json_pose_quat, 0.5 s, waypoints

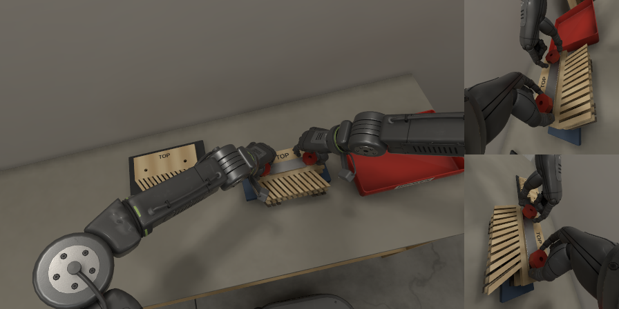R 541 -60 118, 0 -1 -100, 62 78 -1, 26, tips 12 12 105, 13 66 105, 5 37 56, -8 36 48, -19 35 44. L 536 56 118, -1 2 -100, -67 75 2, 26, tips 13 -13 104, 13 -67 106, 5 -36 57, -8 -34 50, -18 -34 46. Base. Camera 253 107 814, 44 3 -90, -17 -98 -11
{"right": {"position": [0.541, -0.060, 0.118], "rotation": [0.004, 0.331, 0.944, -0.006], "gripper": 0.026, "thumb": [0.012, 0.012, 0.105], "index": [0.013, 0.066, 0.105], "middle": [0.005, 0.037, 0.056], "ring": [-0.008, 0.036, 0.048], "little": [-0.019, 0.035, 0.044]}, "left": {"position": [0.536, 0.056, 0.118], "rotation": [0.003, 0.356, -0.934, -0.009], "gripper": 0.026, "thumb": [0.013, -0.013, 0.104], "index": [0.013, -0.067, 0.106], "middle": [0.005, -0.036, 0.057], "ring": [-0.008, -0.034, 0.050], "little": [-0.018, -0.034, 0.046]}, "base": [0.000, 0.000, 0.000]}

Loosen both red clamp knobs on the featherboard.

{"right": {"position": [0.542, -0.061, 0.120], "rotation": [-0.002, 0.723, 0.691, -0.001], "middle": [0.005, 0.037, 0.062], "ring": [-0.008, 0.033, 0.053], "little": [-0.018, 0.033, 0.049]}, "left": {"position": [0.538, 0.057, 0.119], "rotation": [0.001, -0.101, -0.995, 0.000], "index": [0.012, -0.066, 0.106], "middle": [0.005, -0.037, 0.061], "ring": [-0.008, -0.034, 0.054], "little": [-0.018, -0.033, 0.048]}}
